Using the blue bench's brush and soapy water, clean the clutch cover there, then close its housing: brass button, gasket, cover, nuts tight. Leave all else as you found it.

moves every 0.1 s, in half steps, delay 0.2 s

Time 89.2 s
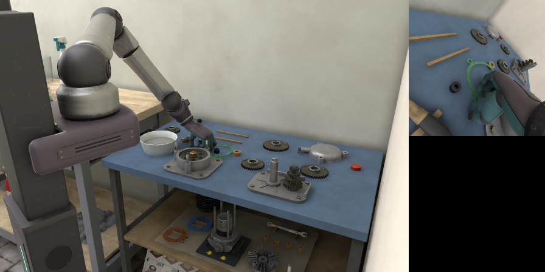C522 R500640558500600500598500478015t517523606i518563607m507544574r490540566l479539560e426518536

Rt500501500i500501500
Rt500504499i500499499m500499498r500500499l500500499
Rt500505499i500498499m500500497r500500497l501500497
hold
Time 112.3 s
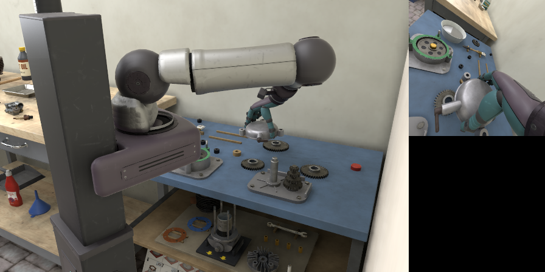C522 R551609533500600501440499580096t517484621i521609623m503610623r487607622l467607600e558530430

R365500474499408502500
R365498474499408502500e493518570
R368498474499408502500
R370498475499412502500
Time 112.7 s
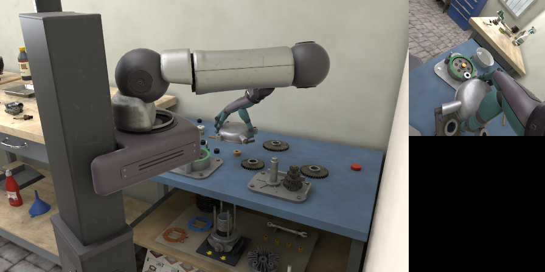C522 R525609529499600501405499531096t517484621i521609623m503610623r487607622l467607600e558533437

R377500475500424500500
R386504476500440500500
R412514480500460500500
R440524486499478502500e489518538
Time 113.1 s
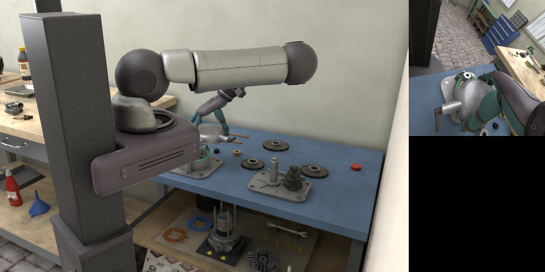C522 R503609525499600501402499481096t517484621i521609623m503610623r487607622l467607600e556535451

R468524493499490502500e494522520
R486518495
R495508497
hold
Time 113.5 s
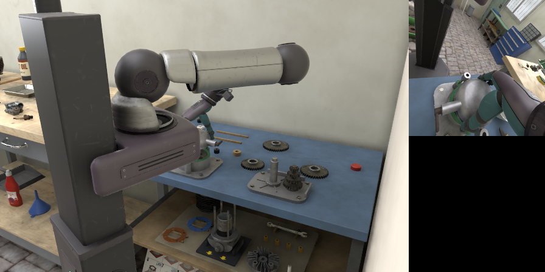C522 R493613523498600500406498467096t517484621i521609623m503610623r487607622l467607600e554537459

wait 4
R501498498
R502498497
hold
hold
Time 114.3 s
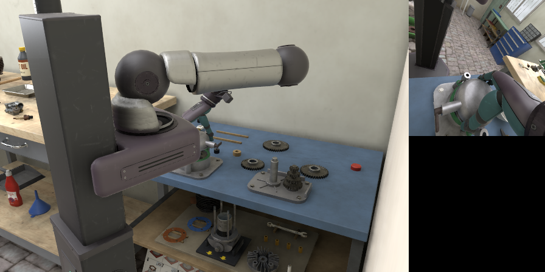C522 R493614523498600500406498467096t517484621i521609623m503610623r487607622l467607600e554538459

hold
R498498499497498498500
R497502501493496496500
R497506501491494496500
R497508501492494497500
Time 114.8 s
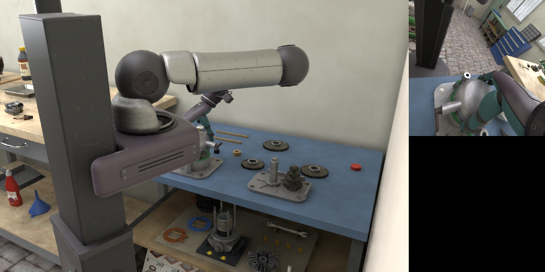C522 R493614523498600499406498467096t517484621i521609623m503610623r487607622l467607600e554538459

R498510499
R498512499
R499514497
R499512497
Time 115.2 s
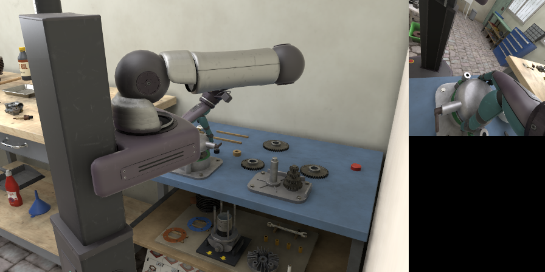C522 R493615523500600495407498464096t517484621i521609623m503610623r487607622l467607600e552538463

hold
hold
hold
hold
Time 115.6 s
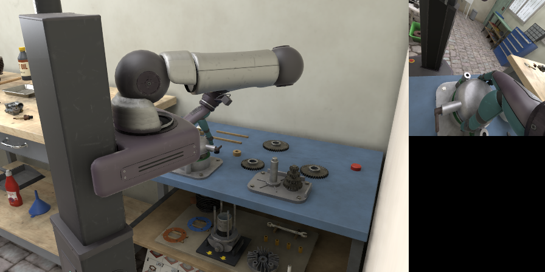C522 R493618523500600494407498464096t517484621i521609623m503610623r487607622l467607600e552539464

R499508497
R499520497
R499526497
R501524498
R501518498
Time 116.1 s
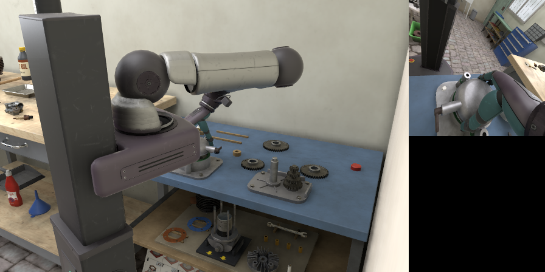C522 R493619523500600494407498464096t517484621i521609623m503610623r487607622l467607600e552540464

R498512499
R498506499500500500500
hold
hold
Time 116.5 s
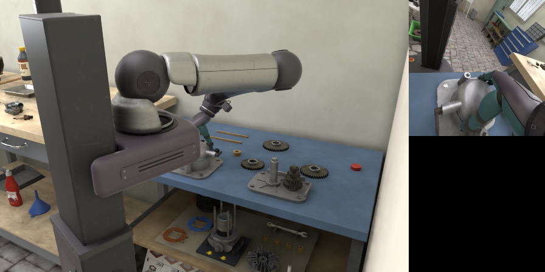C522 R493624523500600494407498464096t517484621i521609623m503610623r487607622l467607600e552542465

R499502497t498511502i499493502m500495501r501496501l499502498
Rt499504501i500498501m500498500r500499500l500501499
Rt500499499i500501499m500501499r500501499e501508496
Rt500497498i500504498m500503498r500503498l500504497
R499500497t498495497i500508496m500505497r500505497l499507495
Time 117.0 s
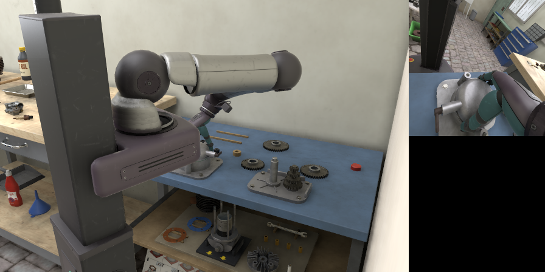C522 R493624523500600494407497464096t517484621i521609623m503610623r487607622l467607600e551542465

Rt501490494i500512491m500509494r501512492l501512491
Rt497492495i500513490m501507496r501510494l502509493
Rt498496497i500508493l503505495
Rt498501500i500500499l502501498
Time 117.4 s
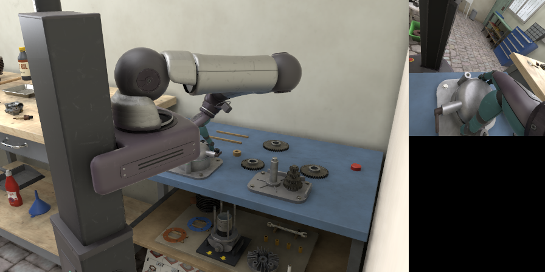C522 R493624523500600494407498464096t517480618i521613621m503614621r487611619l468610599e551543465

Ri500496503l502500500
hold
hold
R499496497
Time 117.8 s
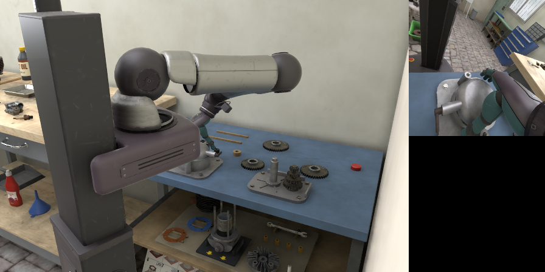C522 R493624523500600494407498464096t515475615i521621615m504620617r488620614l471616593e551543465

R499484497
R499470497
R499448497
R499434497
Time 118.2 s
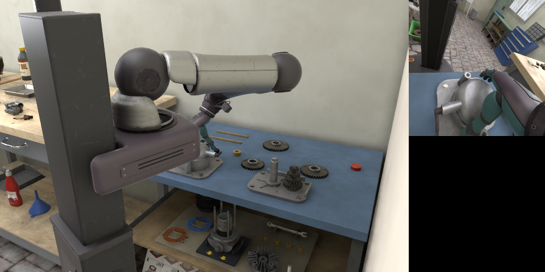C522 R493624523500600494407498464096t515475615i521619616m504620617r488620614l472616593e551543465

R499434497
R501444498
R499460497
R501474498e505494496
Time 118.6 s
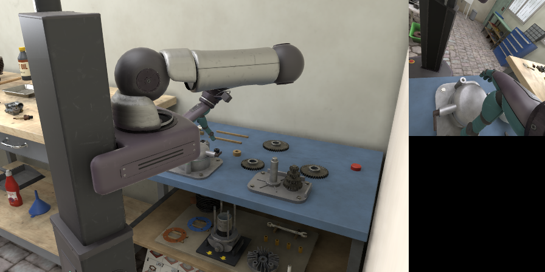C522 R493614523500600494407498464096t515475615i521619616m504620617r488620614l472616593e552537463

R499488497
hold
hold
hold
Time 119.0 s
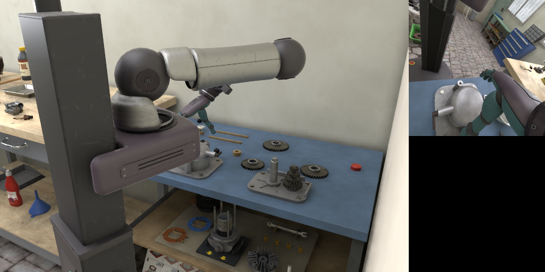C522 R493609523500600494407498464096t515475615i521619616m504620617r488620614l472616593e553534463

Ri500499500
Rt500503502i501496503m500498501r500491503l500499501
Rt501507505i502492506m501494504r500457502l501480511
Rt500510507i502490507m502489507r501427478l505441507
Rt503510506i502490506m502489507r502433453l507426480
Rt501507503l506445456
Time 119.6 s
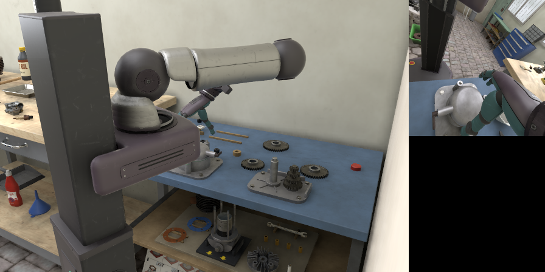C522 R493609523500600494407498464096t516479618i523614620m505616620r488594618l472605601e553535463

Rt499504501r501492474l503478462
Rr501499490l501498480
hold
R499496497l500501497
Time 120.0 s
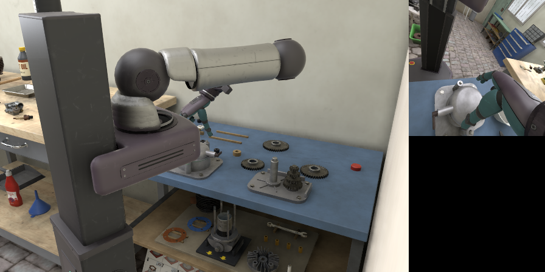C522 R493609523500600494407498464096t516487623i524606624m506607625r490541571l479538564e553535463

R499486497r500500498l500500498e500488500
R499472497e500474500
R499456497e500458500
R499444497e500448500
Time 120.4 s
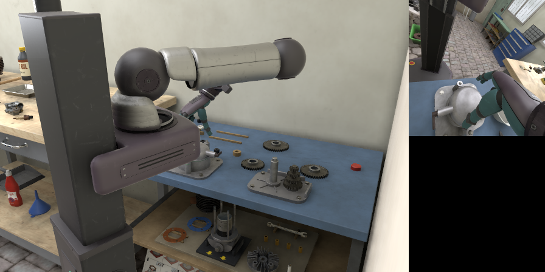C522 R493608523500600494407498464096t515488623i524606624m506607626r490540566l479539560e553534463

R499432497e500438500
R499432497e499436502
R499442497e502442501
R499444497e500446500
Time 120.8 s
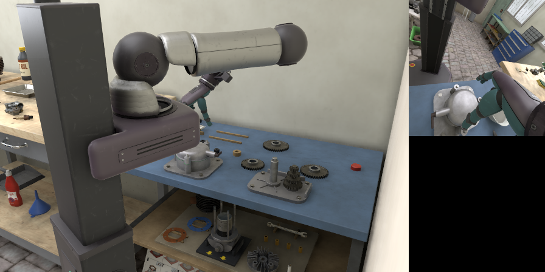C522 R493600523500600494407498464096t515488623i524606624m506607626r490540566l478539560e553526462

R499446497e502448501
R499444497e500446500
R499448497e500448500
R499452497e501452503
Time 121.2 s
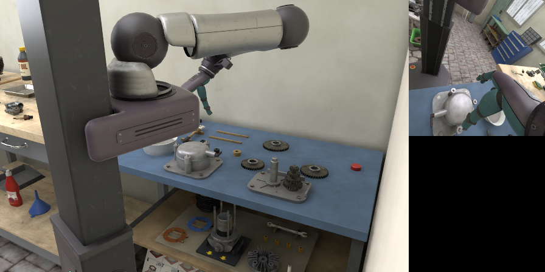C522 R493589523500600494407498464096t515488623i524606624m506607626r490540566l478539560e553516462

R498448499e501450503
R498446499e502446501
R499442497e500444500
R499446497e500448500
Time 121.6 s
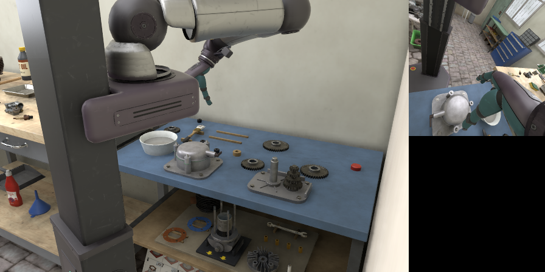C522 R493579523500600494407498464096t515488623i524606624m506607626r490540566l478539560e553507462

R499456497e502454501
R499472497e500466500
hold
Re500496500
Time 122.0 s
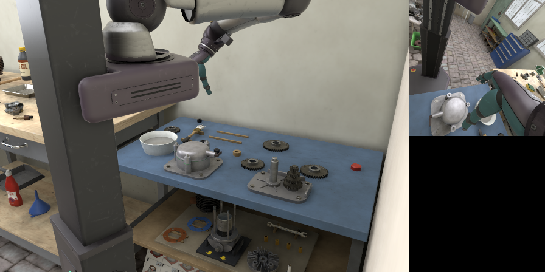C522 R493571523500600494407498464096t515488623i524606624m506607626r490540566l478539560e553498463

hold
hold
hold
hold
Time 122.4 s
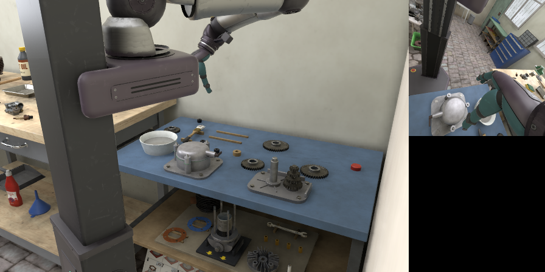C522 R493570523500600494407498464096t515488623i524606624m506607626r490540566l478539560e552496463

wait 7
R501512506500502500500t500512502i500488501m500491500
R503528514500508500500t500516502i500484501m500488500
R503550528500526500500i500486501m500489500
R505568539503546499500i500488500m500489500
R506584552503568499500t500506500i500488500m500488500e503550488
R509590562504582498500t500510499i500489500m500488500e503554485
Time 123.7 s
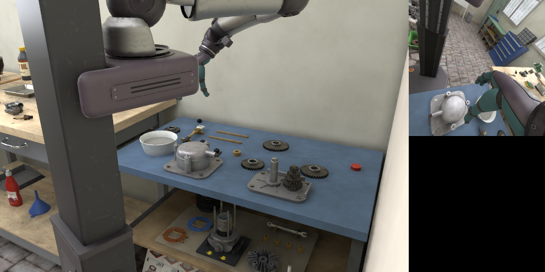C522 R493574526500600494405498469078t515501624i524591625m506596626r490540566l478539560e552498464

R510588574504590498500t500500498i500488500m500488500
R511578584506592499500t500506499i500495500m500488500
R512556600506594499500t500508500i500495500m500489500
R513536610504594498500t500509500i500497500m500494500e485488536
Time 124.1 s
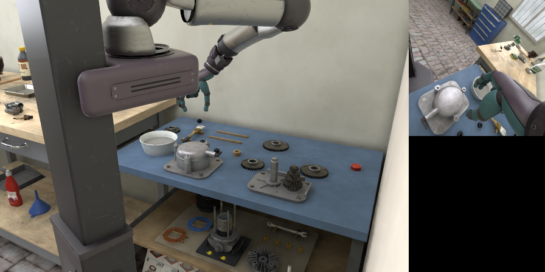C522 R495589536499600495401499512055t515510625i524578626m506582626r490540566l478539560e552506462

R512528614504596498500i500499500m500499500
R511534609505592496500t501509498i499493499m500494498r500500499l500500499
R508544588505582496500t500504500i500499500m500499500r500500501l501500500
R504554563504572498500t500510498i499494499m500495499r500500499l501500499
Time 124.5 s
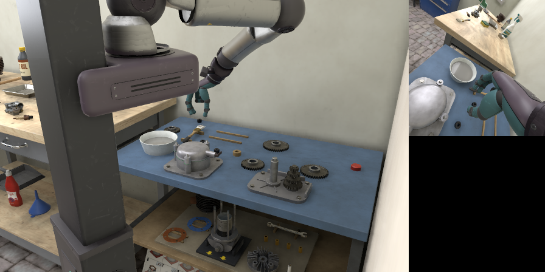C522 R497598554498600497422500563040t515517625i524572626m506572626r490540566l478539560e550506468

R501560544502564497500t499500501i500502501m500502501r500500501l500500501
R500574529501558498500i500502500
R504584519504552498500
R507582512504538498500t500499500
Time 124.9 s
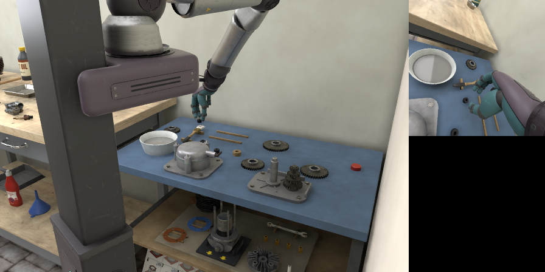C522 R498608567499600498457501590029t515525624i523568625m506569625r490540566l479539559e538493487

R507568504
R504548501502508497500
R502530497
R499516497
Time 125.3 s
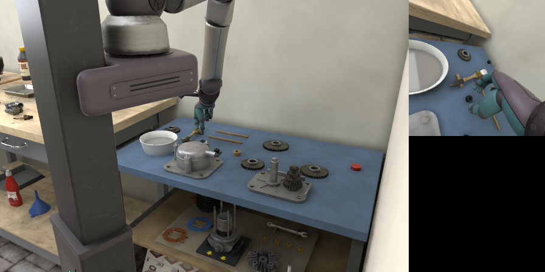C522 R498622570499600499481501598034t515522625i523571625m506571626r490540566l478539560e516491506

hold
hold
R499498497
hold
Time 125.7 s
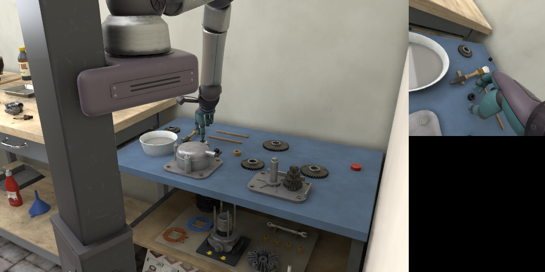C522 R499626570500600500481500598034t515522624i523571625m506571626r490540566l478539560e513494507

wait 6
R504506505
R508516510
R510524514
R511528512
R507530507
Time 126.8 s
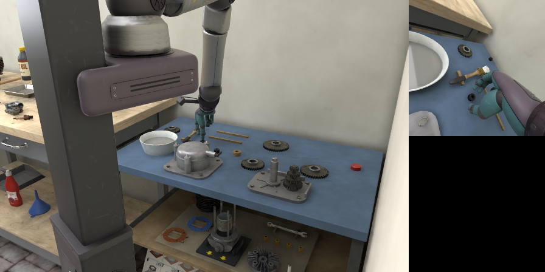C522 R499627571500600500481500598034t515522624i523571625m506571626r490540566l478539560e514496507

R503528502
R500522500
R499514497
hold
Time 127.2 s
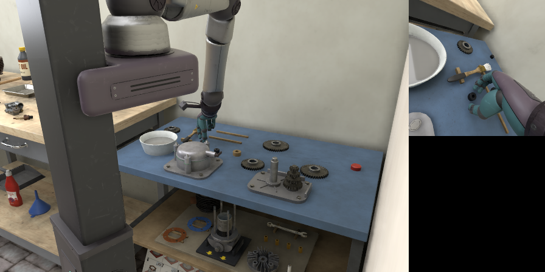C522 R501633573500600500481500598034t515522624i523571625m506571626r490540566l478539560e516503506

R499502497
hold
hold
hold
